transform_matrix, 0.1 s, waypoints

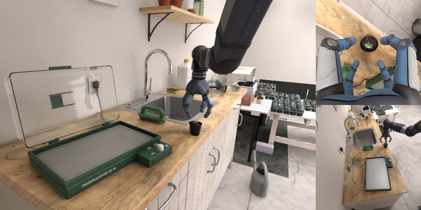R 399 -254 105, 0 0 -100, -21 98 0, 81, tips 0 -49 146, 49 0 146, 0 48 147, -49 0 147. Base. Camera -203 376 388, 78 -55 -29, -57 -82 3
matrix: -0.978 -0.210 -0.002 0.399 -0.210 0.978 -0.004 -0.254 0.003 -0.004 -1.000 0.105; gripper: 0.081; thumb: 0.000 -0.049 0.146; index: 0.049 0.000 0.146; middle: 0.000 0.048 0.147; ring: -0.049 0.000 0.147
base: 0.000 0.000 0.000

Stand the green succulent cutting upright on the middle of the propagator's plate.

matrix: -0.974 -0.225 0.005 0.397 -0.225 0.974 -0.005 -0.253 -0.003 -0.006 -1.000 0.080; gripper: 0.082; index: 0.048 0.000 0.146
base: 0.001 0.000 0.000
